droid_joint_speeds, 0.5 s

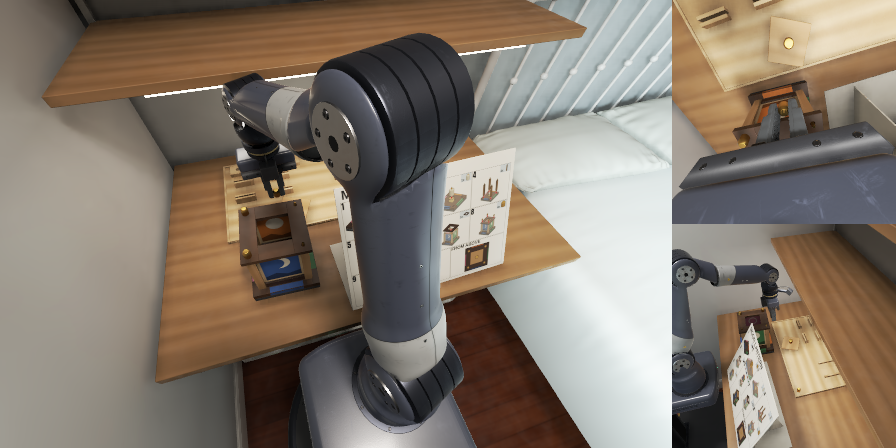R joints -20 26 81 -3 72 20, 484 142 184, 3 -4 -100, 1 -100 4, 15. Torso joints 388. Base. Camera 12 133 655, 58 -17 -80, -28 -96 0

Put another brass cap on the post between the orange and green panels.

[0.14, -0.28, 0.17, 0.09, 0.12, -0.15, 1.00, 0.000, 0.000, 0.000, 0.000]
